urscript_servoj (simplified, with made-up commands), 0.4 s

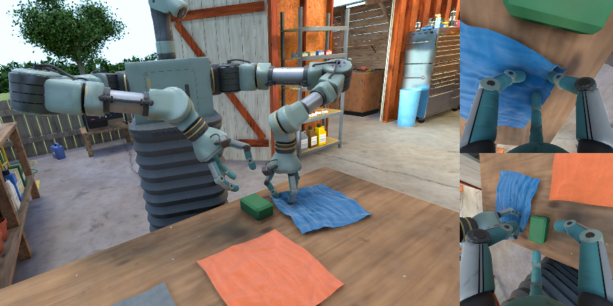R joints 96 14 -103 111 -116 50 11, 425 137 143, 9 58 -81, -14 -80 -59, 67, tips 0 -41 146, 36 21 147, -36 21 147. L joints 90 63 -115 130 -131 84 -75, 352 299 15, 0 0 -100, -50 -87 0, 42, tips 0 29 146, 25 -15 147, -25 -15 146. Torso joints 441. Camera 1052 -10 428, -93 19 -33, 22 97 -8
right: servoj([1.6731, 0.2400, -1.7977, 1.9439, -2.0258, 0.8704, 0.1872])
right: rq_move(135)
right: set_thumb([0.000, -0.041, 0.146])
right: set_index([0.036, 0.021, 0.147])
right: set_middle([-0.036, 0.021, 0.147])
left: servoj([1.5711, 1.1002, -2.0150, 2.2637, -2.2950, 1.4650, -1.3020])
left: rq_move(179)
left: set_thumb([0.000, 0.029, 0.146])
left: set_index([0.025, -0.015, 0.147])
left: set_middle([-0.025, -0.015, 0.146])
set_torso([0.441])

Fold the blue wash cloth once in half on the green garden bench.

right: servoj([1.6733, 0.2399, -1.7976, 1.9434, -2.0250, 0.8704, 0.1866])
right: set_index([0.036, 0.021, 0.146])
left: servoj([1.5648, 1.0926, -2.0144, 2.2661, -2.2985, 1.4648, -1.2907])
left: rq_move(148)
left: set_thumb([0.000, 0.039, 0.147])
left: set_index([0.034, -0.019, 0.147])
left: set_middle([-0.034, -0.019, 0.147])
